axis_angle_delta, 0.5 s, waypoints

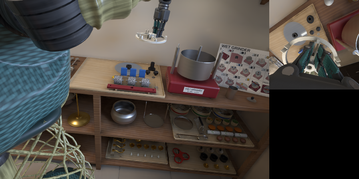R 849 -12 311, -11 1 -99, -14 -99 0, 15. Base. Camera -119 -574 581, 69 49 -54, 63 -77 10

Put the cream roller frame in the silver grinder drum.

position: 7.9 -16.8 3.7; rotation: -0.02 0.05 1.00 7.1; gripper: 0.0
base: 0.0 0.0 0.0
